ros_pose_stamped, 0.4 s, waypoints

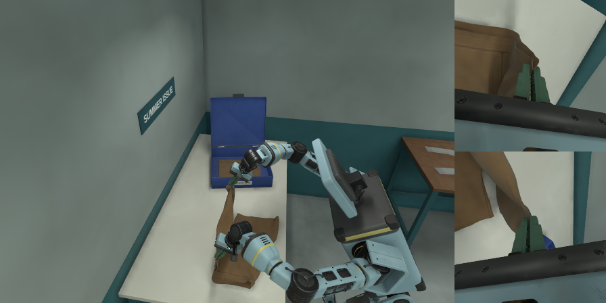R 700 -150 284, 50 0 -87, 87 0 50, 2. L 702 224 173, 47 1 -88, 88 3 47, 4. Base. Camera 528 1053 1292, 14 -82 -55, -99 -17 1
right_pose: {position: {x: 0.7004, y: -0.1503, z: 0.2845}, orientation: {x: 0.684, y: 0.682, z: 0.183, w: 0.183}}
right_gripper: {position: 0.0023}
left_pose: {position: {x: 0.7024, y: 0.2242, z: 0.1727}, orientation: {x: 0.676, y: 0.696, z: 0.172, w: 0.173}}
left_gripper: {position: 0.0042}
base: {forward: 0.0000, left: 0.0000, turn_left: 0.000}

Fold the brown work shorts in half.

right_pose: {position: {x: 0.6703, y: -0.1519, z: 0.2725}, orientation: {x: 0.686, y: 0.682, z: 0.179, w: 0.180}}
right_gripper: {position: 0.0019}
left_pose: {position: {x: 0.6817, y: 0.2232, z: 0.1680}, orientation: {x: 0.676, y: 0.696, z: 0.172, w: 0.173}}
left_gripper: {position: 0.0014}
